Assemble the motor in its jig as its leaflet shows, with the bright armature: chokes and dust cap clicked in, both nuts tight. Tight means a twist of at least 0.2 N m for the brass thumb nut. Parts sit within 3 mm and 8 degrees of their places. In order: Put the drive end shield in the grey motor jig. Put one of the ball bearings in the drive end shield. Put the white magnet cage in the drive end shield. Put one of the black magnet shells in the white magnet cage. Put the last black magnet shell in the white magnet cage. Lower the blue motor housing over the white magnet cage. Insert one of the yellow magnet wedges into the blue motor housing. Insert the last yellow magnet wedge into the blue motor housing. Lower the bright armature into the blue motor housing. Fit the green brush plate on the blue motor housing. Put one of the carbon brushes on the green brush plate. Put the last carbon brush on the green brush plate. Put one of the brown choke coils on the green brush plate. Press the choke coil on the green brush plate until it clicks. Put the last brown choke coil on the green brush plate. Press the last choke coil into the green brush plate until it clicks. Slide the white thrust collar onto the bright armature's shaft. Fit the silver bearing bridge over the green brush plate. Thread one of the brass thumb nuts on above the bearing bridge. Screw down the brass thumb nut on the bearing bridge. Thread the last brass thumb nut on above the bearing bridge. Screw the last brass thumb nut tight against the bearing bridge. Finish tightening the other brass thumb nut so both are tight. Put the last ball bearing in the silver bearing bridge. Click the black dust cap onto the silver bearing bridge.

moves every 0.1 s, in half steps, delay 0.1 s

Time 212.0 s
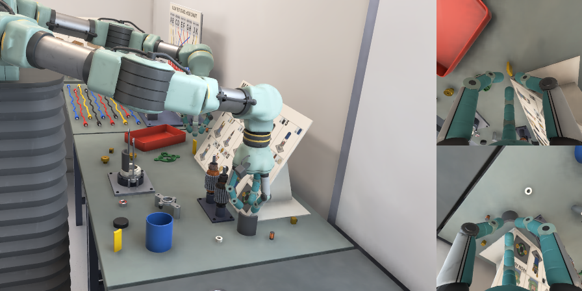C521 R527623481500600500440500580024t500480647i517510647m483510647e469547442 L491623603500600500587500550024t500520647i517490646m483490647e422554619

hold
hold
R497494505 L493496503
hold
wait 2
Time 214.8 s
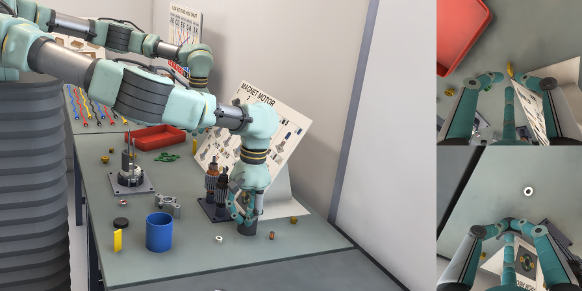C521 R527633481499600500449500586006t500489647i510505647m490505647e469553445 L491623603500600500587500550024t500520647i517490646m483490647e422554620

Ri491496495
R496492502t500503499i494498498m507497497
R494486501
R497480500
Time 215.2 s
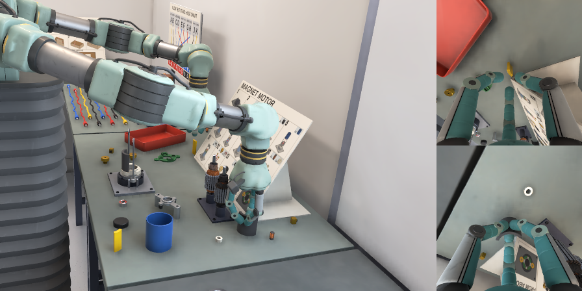C521 R527633481499600500449500586005t500490646i509504647m490505647e469553445 L491623603500600500587500550024t500520647i517490646m483490647e422554620

R497476500i494499497m508496496
R497476500
R497478500
R494484501t500504498i493498497m509496495
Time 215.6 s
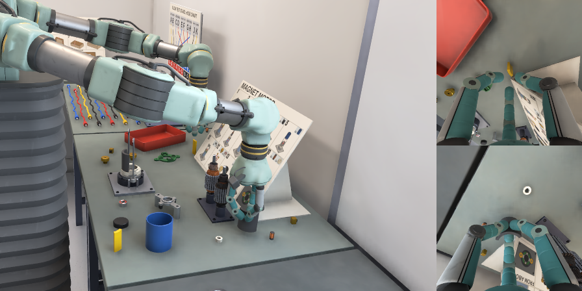C521 R527630481499600500449500586005t500490646i509505647m490505647e469552444 L491623603500600500587500550024t500520647i517490646m483490647e422554620

Rt500505498m510495495
Rt500505497i492497496m510495494
R497494500
hold
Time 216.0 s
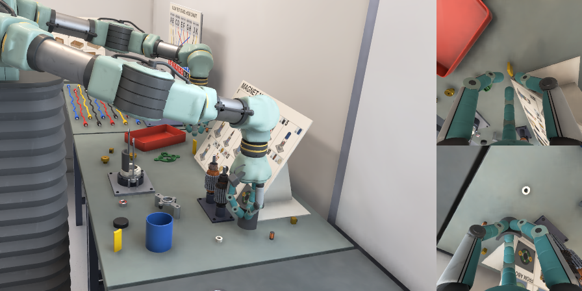C521 R526629481499600500449500586005t500490646i509504647m490505647e469551443 L491623603500600500587500550024t500520647i517490646m483490647e422554620

hold
R496480502i491498496
R496460502
R495424504
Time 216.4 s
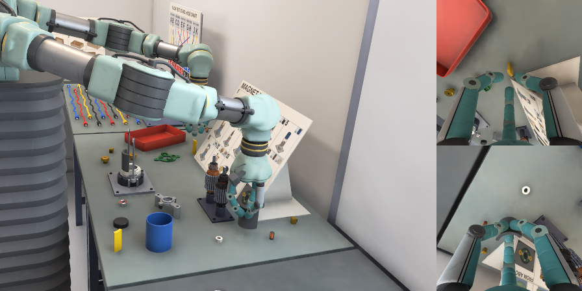C521 R527628481499600500449500586005t500490646i509504646m490505647e469550443 L491623603500600500587500550024t500520647i517490646m483490647e422554620

R488396506500494500500
R475376519500480500500
R457370533500464500500
R436378550500444500500
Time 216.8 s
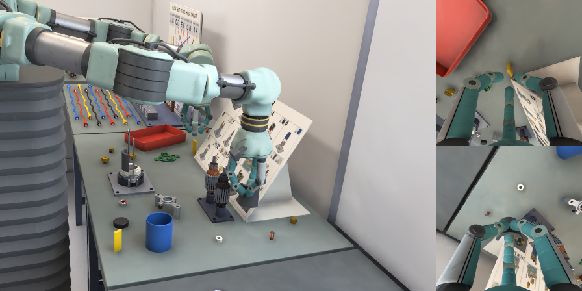C521 R525612483500600500444500583004t500490646i508505646m490505647e469543440 L491623603500600500587500550024t500520647i517490646m483490647e422554620

R419394563499430502500
R404418574499416502500
R395442583498406503500
R388466590498400503500
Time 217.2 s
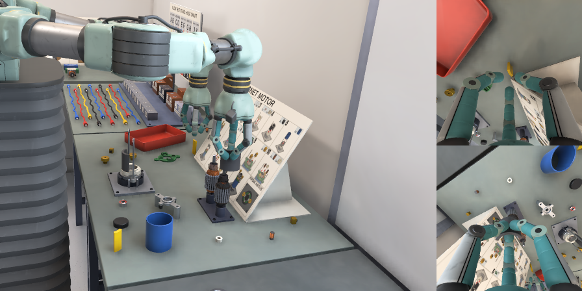C521 R512596493500600499416500555004t500490646i508505646m490505647e469532438 L491623603500600500587500550024t500520647i517490646m483490647e422554620

R384482592499396504500
R383492594500394503500
R381496593500394503500
R382498595500394503500
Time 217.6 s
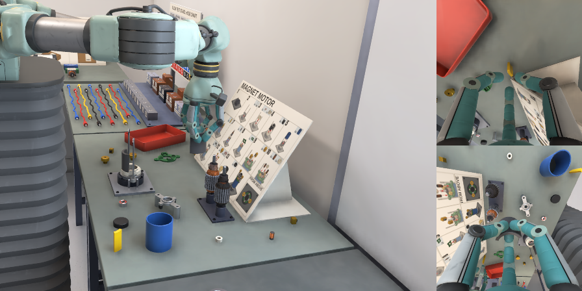C521 R492593510499600498400499491004t500490646i508505646m490505647e471528444 L491623603500600500587500550024t500520647i517490646m483490647e422554620

R382500595499396504500t499504499i492498496m511495494
R383510594501396506500
R388526590501400506500
R395550583501406506500
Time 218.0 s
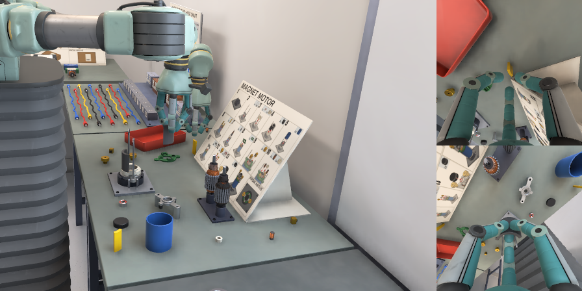C521 R476594524498600497418497443005t500490646i508505646m490505647e474527454 L491623603500600500587500550024t500520647i517490646m483490647e422554620

R403572576502414504500
R415592565502424504500
R428600554502436504500
R449590538500456503500
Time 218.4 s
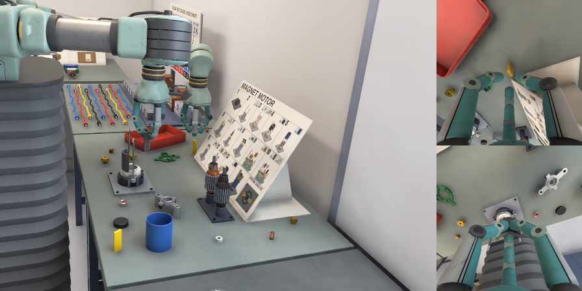C521 R460608537497600496457496410005t500490646i508505646m490505647e476534472 L491623604500600500587500550024t500520647i517490646m483490647e422554620

R468570521502474501500
R483540510
hold
R497504500
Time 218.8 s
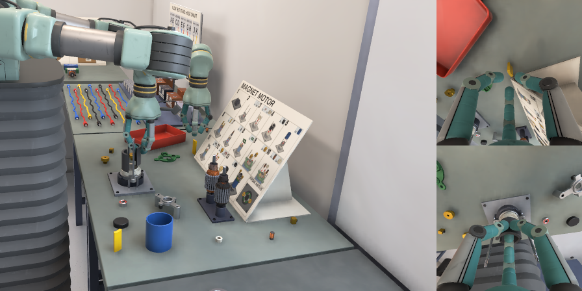C521 R456618540497600496468496405005t500490646i508505646m490505647e476540477 L491623604500600500587500550024t500520647i517490646m483490647e422554620

hold
hold
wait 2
Rt499504498i492499496
R500498497
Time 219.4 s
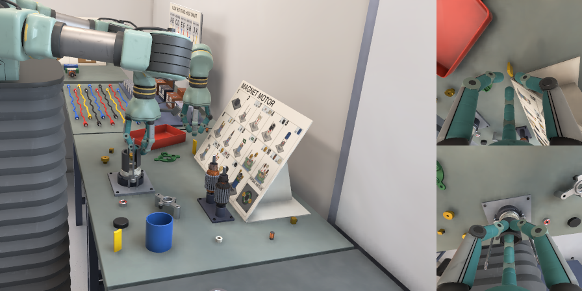C521 R456618540497600497468496405005t500490646i508505646m490505647e476541477 L491623604500600500587500550024t500520647i517490646m483490647e422554620

hold
hold
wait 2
R503498500503500500500
R507500500507498500500
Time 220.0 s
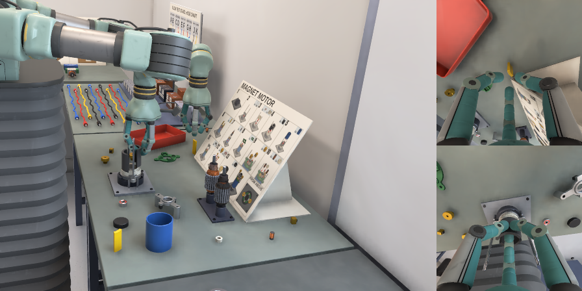C521 R456618540497600497468496405005t500490646i508505646m490505647e476541476 L491623604500600500587500550024t500520647i517490646m483490647e422554620

R507504500
R504506501
R500508500
R497510500501500498500
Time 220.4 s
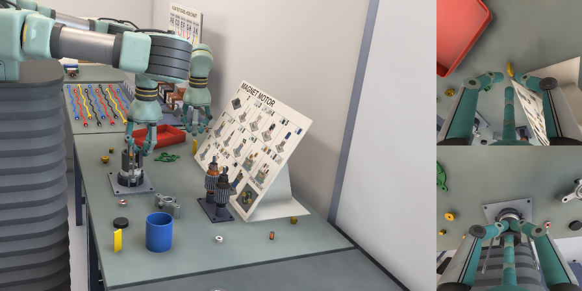C521 R457619540497600500469499405005t500490646i508505646m490505647e476542475 L491623604500600500587500550024t500520647i517490646m483490647e422554620

R496508499
R494504498
R494500498
R494500498
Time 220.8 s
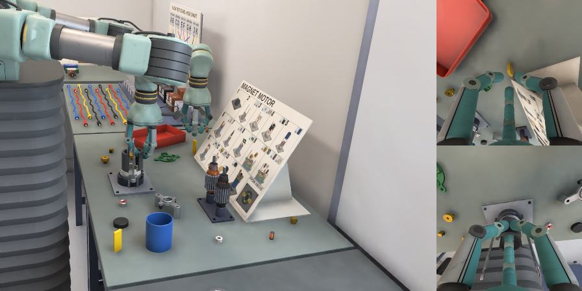C521 R457621540498600500469499405005t500490646i508505646m490505647e476543475 L491623604500600500587500550024t500520647i517490646m483490647e422554620

hold
R496500499
hold
hold
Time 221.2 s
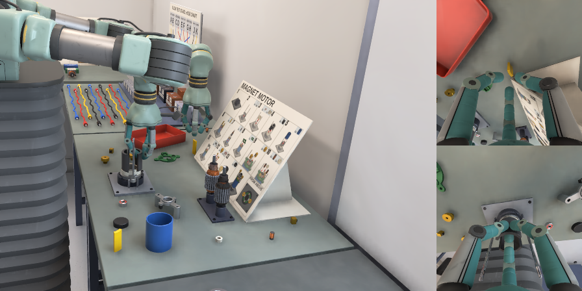C521 R457621540498600500469499405005t500490646i508505646m490505647e476543475 L491623604500600500587500550024t500520647i517490646m483490647e422554620

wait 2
R494498498
R492498497
R491498496
Rt499504498i493499497m512495494
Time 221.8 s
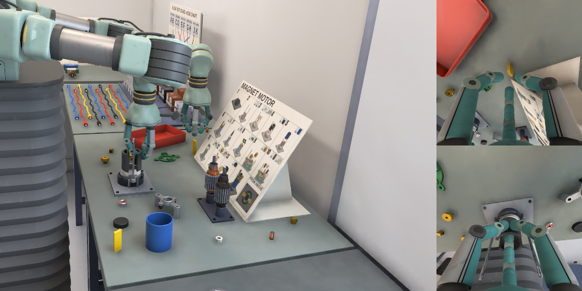C521 R456621540498600500469500405005t500490646i508505646m490505647e476543475 L491623604500600500587500550024t500520647i517490646m483490647e422554620

R494500498
hold
hold
hold
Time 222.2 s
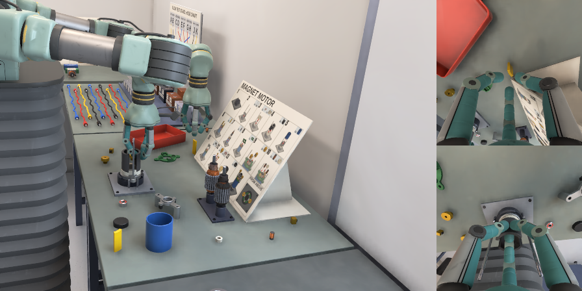C521 R456621540498600500469500405005t500491646i509505646m490506647e476543474 L491623604500600500587500550024t500520647i517490646m483490647e422554620

Rt500502499i496500498m506497497
R498500499t500499500i499500500m500499500
Rt500498500i501501500m499501500
Rt500497500i502501500m498502500
Rt500496500i503502500m497502500
Rt500495500i505503500m496503500
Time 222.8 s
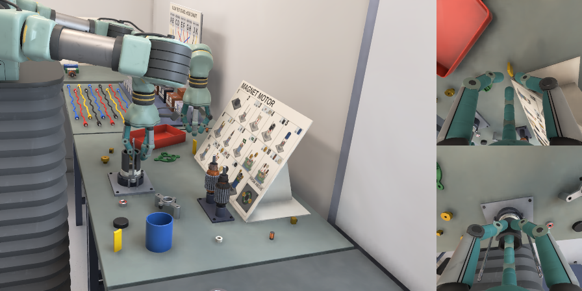C521 R456622540498600500469499405011t500487646i511506647m488507647e476544474 L491623604500600500587500550024t500520647i517490646m483490647e422554620

Rt500496500m497502500
hold
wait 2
R497490500
R497476500
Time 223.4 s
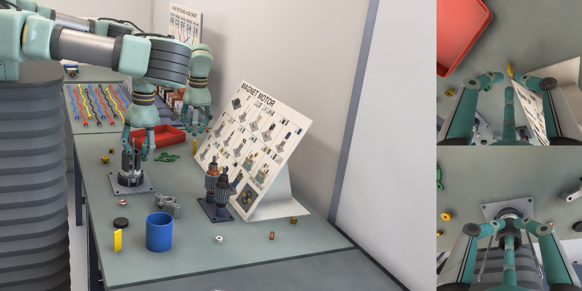C521 R456622540498600500469499405019t500483646i515508647m485509647e476544474 L491623604500600500587500550024t500520647i517490646m483490647e422554620

R498448496
R500416493
R505392479t500491501i507504500m493504500
R510380458t500483501i514509500m485508500
